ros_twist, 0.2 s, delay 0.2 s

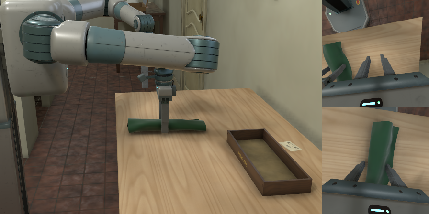R 477 9 22, 0 0 -100, 16 99 0, 78. L 460 255 118, 0 0 -100, 17 99 0, 39. Base. Camera 108 -1337 605, 24 91 -34, 97 -26 0

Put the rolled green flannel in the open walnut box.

right_twist: {linear: {x: 0.000, y: 0.000, z: 0.004}, angular: {x: 0.00, y: 0.00, z: 0.04}}
right_gripper: {position: 0.018}
left_twist: {linear: {x: 0.000, y: 0.000, z: 0.000}, angular: {x: 0.00, y: 0.00, z: 0.00}}
left_gripper: {position: 0.039}
cmd_vel: {linear: {x: 0.000, y: 0.000}, angular: {z: 0.00}}
